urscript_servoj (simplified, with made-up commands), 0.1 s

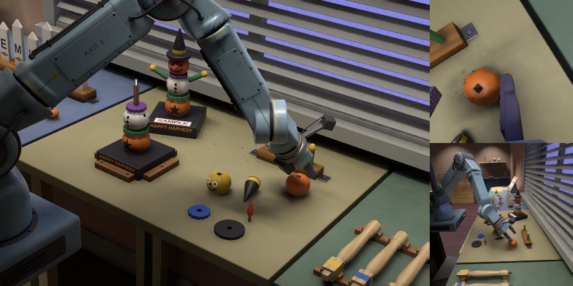R joints 28 49 -15 100 106 26 53, 591 -374 72, 61 -22 -76, -34 -94 -1, 71. Torso joints 485. Camera -616 -949 817, 73 50 -46, 58 -81 5
servoj([0.4966, 0.8473, -0.2620, 1.7528, 1.8513, 0.4534, 0.9179])
rq_move(2)
set_torso([0.485])

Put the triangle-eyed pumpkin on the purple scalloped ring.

servoj([0.4695, 0.8962, -0.2930, 1.7531, 1.9405, 0.4946, 0.8310])
rq_move(0)
